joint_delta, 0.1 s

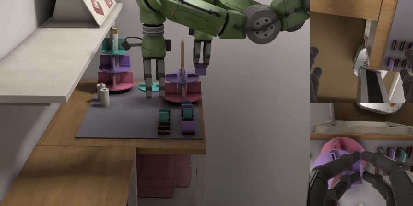R joints -16 -38 56 94 127 140 38, 361 -115 176, 5 3 -100, -24 97 2, 0, tips 18 -8 146, 18 7 146, -18 7 146, -18 -7 146. L joints 17 -31 83 60 122 145 -147, 430 301 232, 0 0 -100, 30 -95 0, 126, tips 18 74 147, 18 -74 147, -18 -74 147, -18 74 147. Torso joints 841. Base. Camera 88 1607 721, 23 -90 -37, -97 -25 -1

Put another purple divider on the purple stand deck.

R589511540450486514380500t500513494i500481490m500480490r500520490 L499501499500500500501500 B500500500
